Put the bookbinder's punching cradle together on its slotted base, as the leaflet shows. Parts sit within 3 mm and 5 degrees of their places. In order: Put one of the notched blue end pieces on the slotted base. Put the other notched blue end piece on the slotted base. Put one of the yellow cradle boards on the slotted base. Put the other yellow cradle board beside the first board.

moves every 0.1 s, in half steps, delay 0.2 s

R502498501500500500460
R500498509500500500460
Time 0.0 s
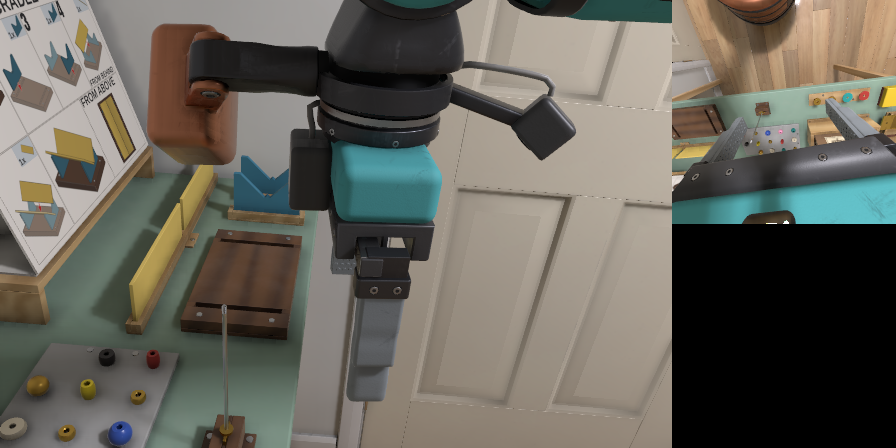C529 R507556323500600500507500400110

R498500521500500500460
R493502550500502500460
R488504581500502500460
R483506608500502500481
R481508622500502500500
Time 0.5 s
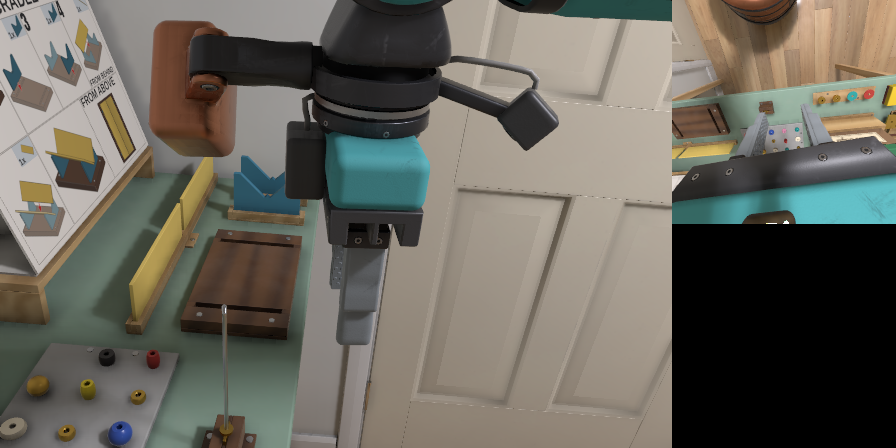C529 R506556329500600500506500400036

R480508629
R479508630502504501500
R478508632
R478508632
R478510632502502501500
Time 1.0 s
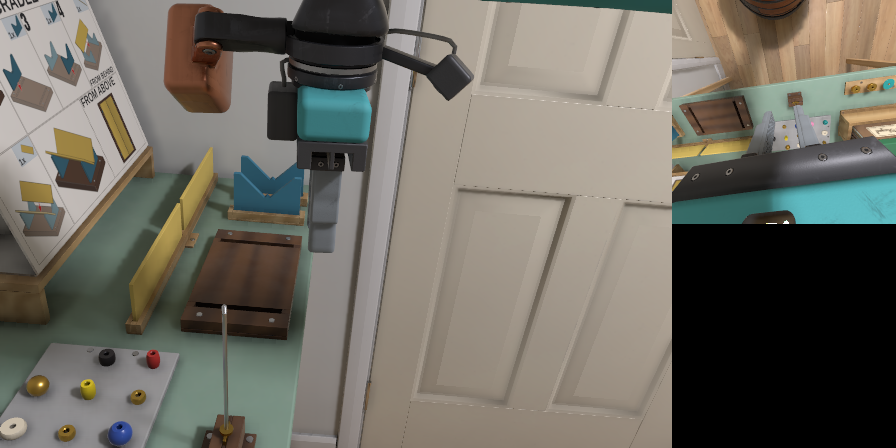C529 R501558356500600499504499400028

R479512630
R479514630502504501500
R480516629
R480520629502504501500
R478524628
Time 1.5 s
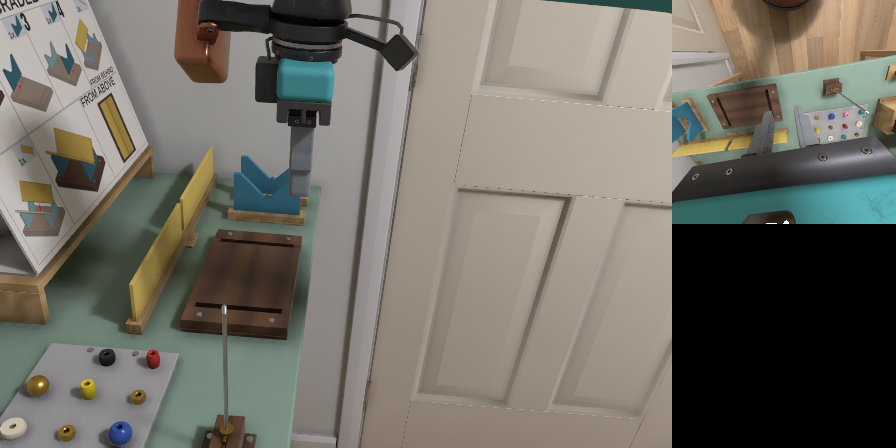C529 R495562389500600499502499400028

R478528628503502499500
R479532626503502499500
R479534626
R480536624502504501500
R479538622
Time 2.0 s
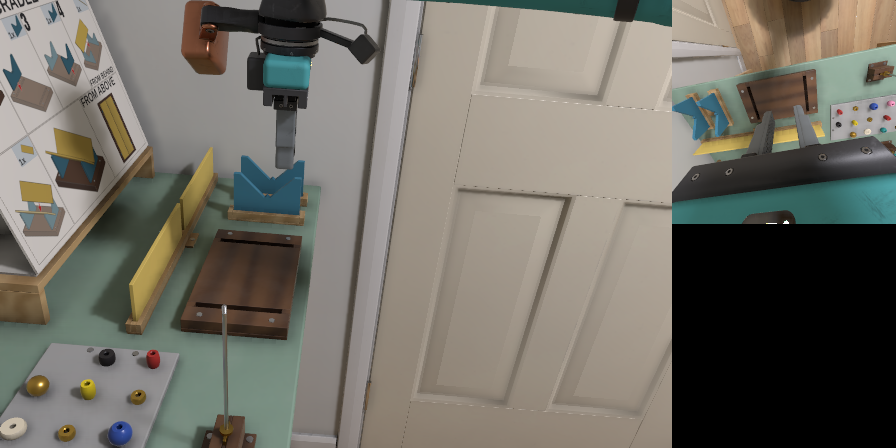C529 R490569418500600499500499400028

R479542622
R479544622502502501500
R479544622
R481544616502504501500
R482544610
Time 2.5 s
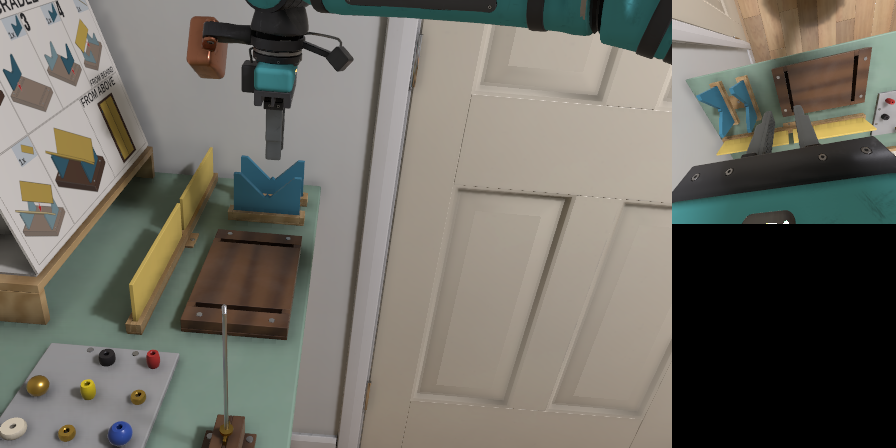C529 R485578444500600499498499400028

R486548589
R489552562
R495548531
R499536511
R502520501
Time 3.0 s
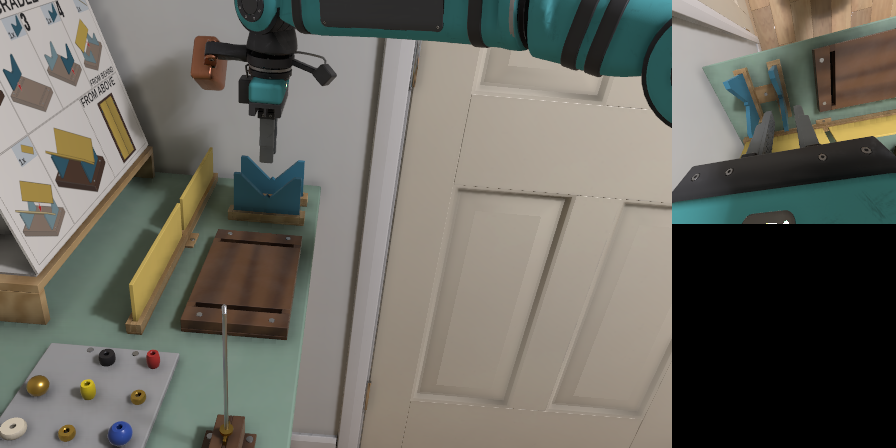C529 R481590465500600499496499400028

hold
hold
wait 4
R504494497
R504492497
hold
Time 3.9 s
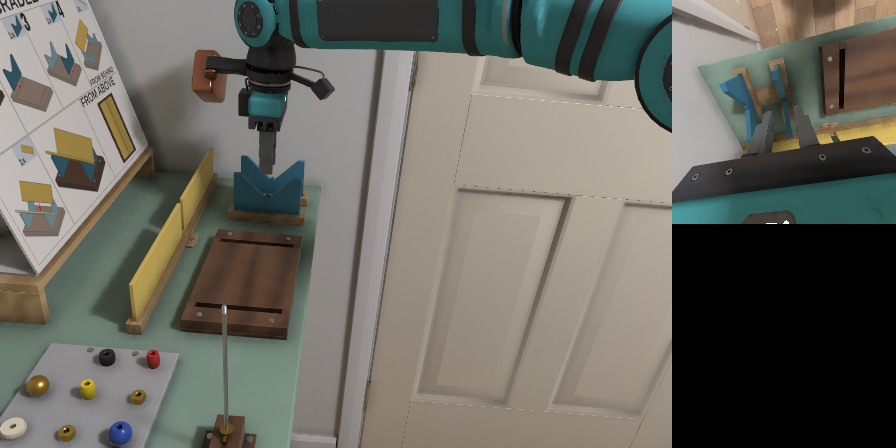C529 R481594465500600500497500400028

hold
hold
R501510498
R501524498500502500500
R501546498
R503562499
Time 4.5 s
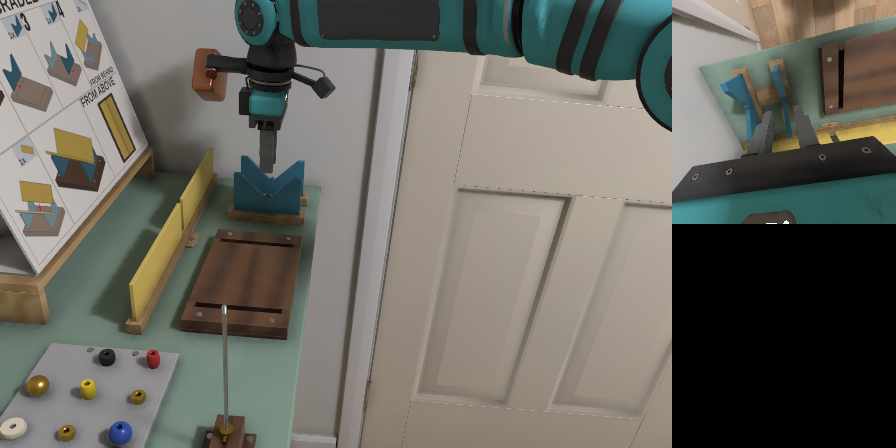C529 R481594465499600500497500400028

R504568497
R503560499
R501544498
R501528498
hold
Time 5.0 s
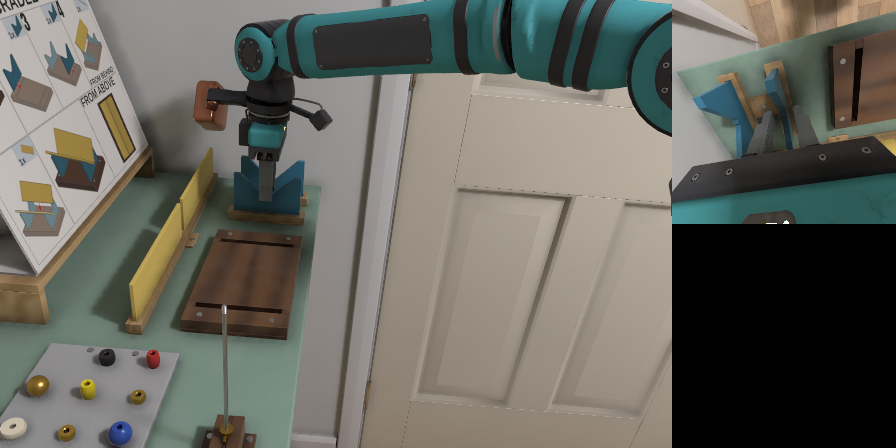C529 R481607465500600500496500400028

hold
R503496499
hold
hold
R501496498500500500472
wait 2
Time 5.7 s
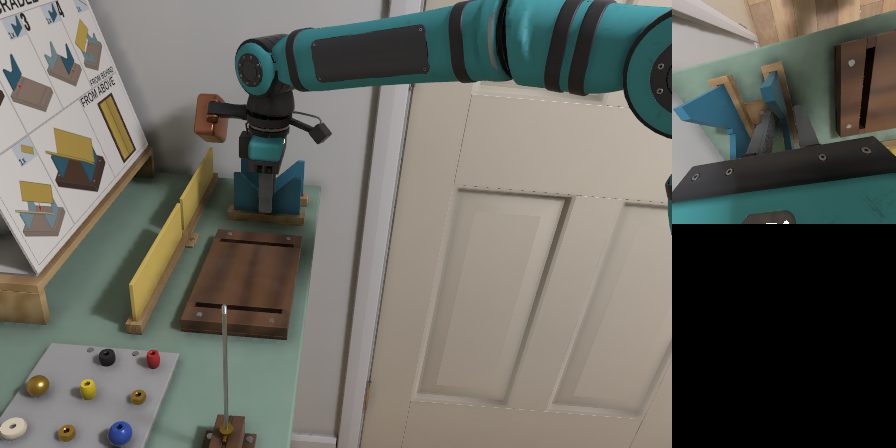C529 R481611465500600500496500400028

hold
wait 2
R503490499
R503478499
R503452495
R502424487501500498500
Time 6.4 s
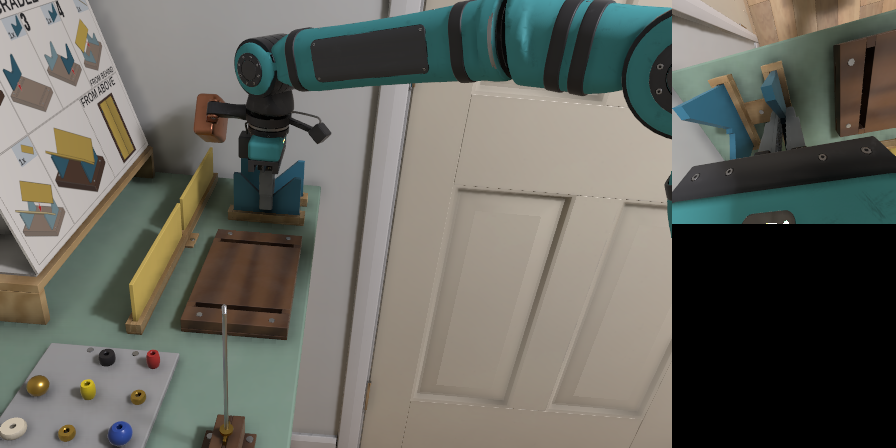C529 R481611465500600500496500400007

R500420464
R497438427499500497500
R498466394499500497500
R496484375499500497500
R496494370499500497500
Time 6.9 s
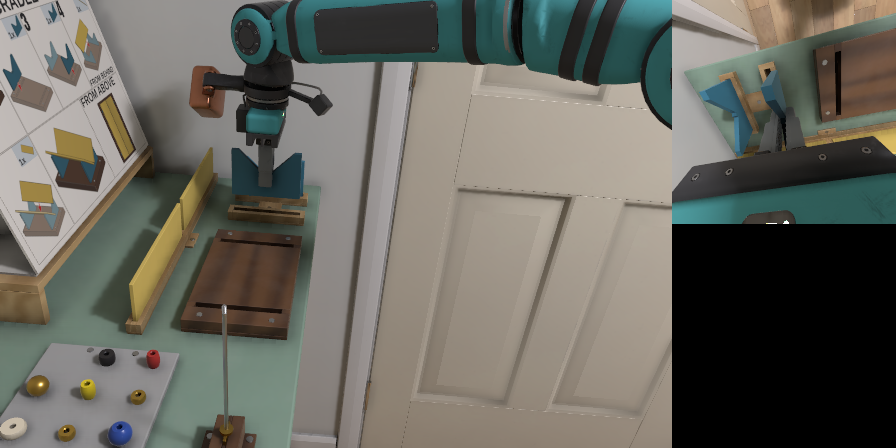C529 R481598460501600500496500400007

R496498370499500497500
R496498370499500497500
R496496370499500497500
R496494370499500497500
R497496373499500497500
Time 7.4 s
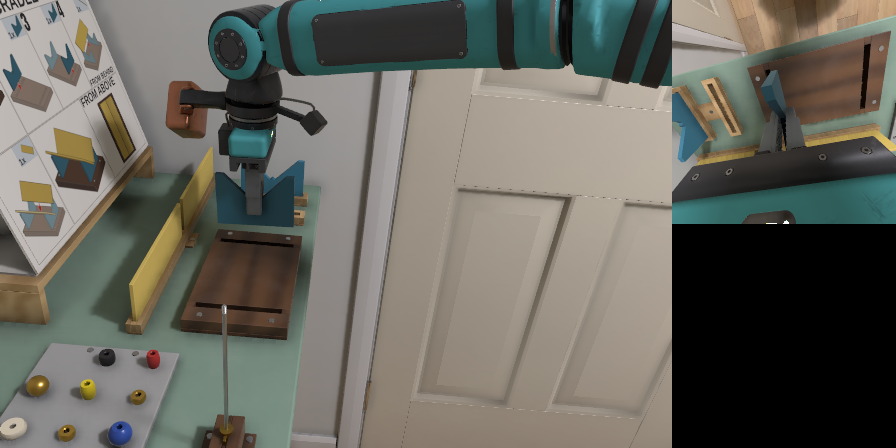C529 R480597431503600500496500400007

R497502382499500497500
R498512398
R498524425
R500532455498500499500
R501532480
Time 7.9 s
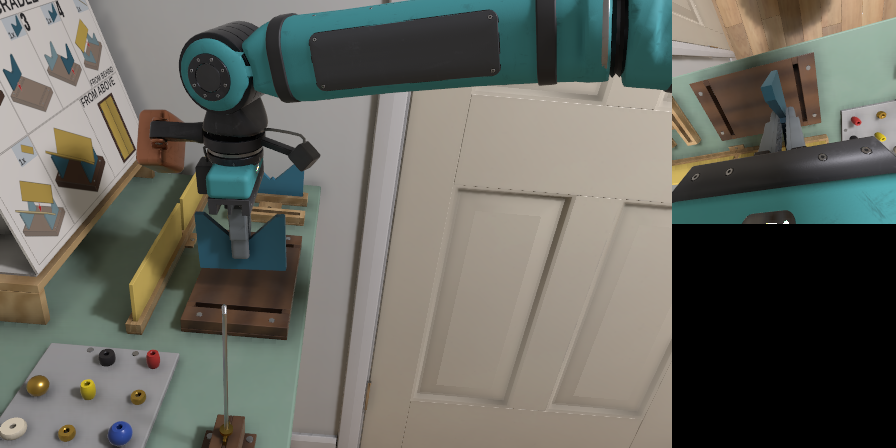C529 R478597404506600501496501400007

R501524494
R501512498
R503508499
R503506499
R503504499
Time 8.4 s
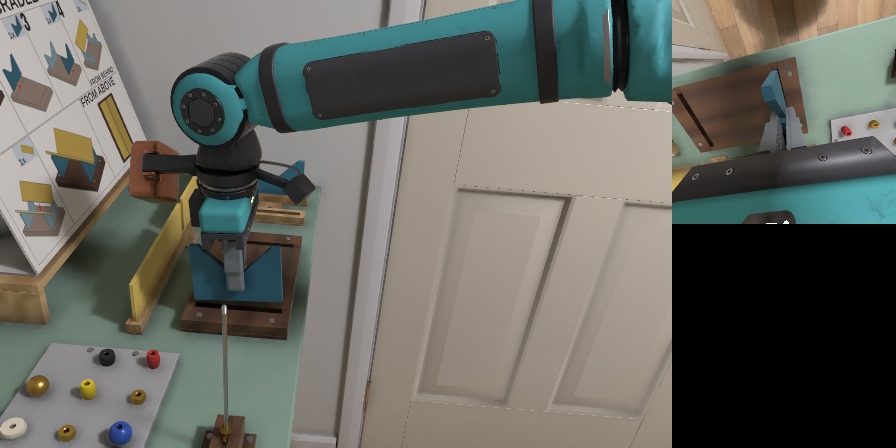C529 R478604398506600500496500400007

R501502498
hold
hold
hold
hold
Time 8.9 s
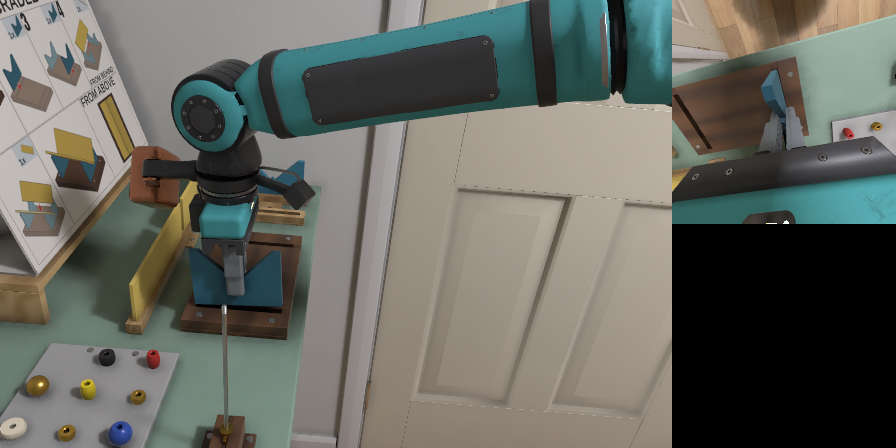C529 R478605398506600500496500400007

R503500499
R503504499
R501506498
R498508499
R498508499500500504500
R503508499500500509500
R504508497501500512500
